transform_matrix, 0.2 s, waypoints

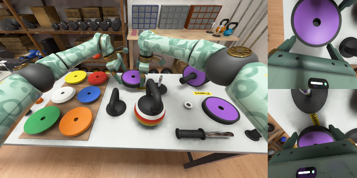R 636 -20 70, 5 2 -100, -99 14 -5, 108. L 651 105 70, 1 -39 -92, -99 11 -6, 108. Base. Head 4 45. Camera 189 6 420, 71 5 -71, 7 -100 0
right matrix: -0.140 -0.989 0.053 0.636 -0.990 0.142 0.021 -0.020 -0.029 -0.049 -0.998 0.070; gripper: 0.108
left matrix: -0.125 -0.992 0.011 0.651 -0.914 0.111 -0.391 0.105 0.386 -0.059 -0.920 0.070; gripper: 0.108
base: 0.000 0.000 0.000
head: 0.068 0.784

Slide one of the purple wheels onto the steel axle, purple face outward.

right matrix: -0.130 -0.989 0.067 0.630 -0.990 0.134 0.053 -0.004 -0.061 -0.059 -0.996 0.117; gripper: 0.107
left matrix: -0.152 -0.988 -0.020 0.642 -0.898 0.146 -0.415 0.103 0.413 -0.046 -0.910 0.115; gripper: 0.107
